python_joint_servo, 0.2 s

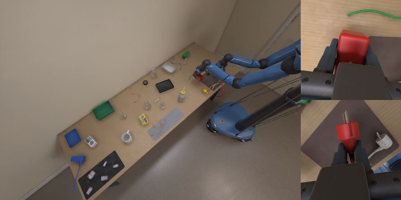R joints -38 24 79 -14 -97 69, 521 58 130, 22 -14 -97, -55 -84 0, 19. L joints 10 22 84 4 -91 -17, 615 294 143, 26 -3 -96, -12 -99 0, 49. Torso joints 766. Base. Camera 159 1190 1257, 43 -24 -87, -62 -78 -9
right.servo_j([-0.662, 0.411, 1.379, -0.250, -1.701, 1.199])
right.gripper.move(0.019)
left.servo_j([0.177, 0.378, 1.472, 0.078, -1.594, -0.290])
left.gripper.move(0.049)
torso.move(0.766)
base.move(0.000, 0.000, 0.000)

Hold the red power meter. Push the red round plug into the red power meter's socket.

right.servo_j([-0.662, 0.413, 1.376, -0.250, -1.702, 1.199])
right.gripper.move(0.000)
left.servo_j([0.176, 0.377, 1.475, 0.078, -1.598, -0.289])
left.gripper.move(0.039)
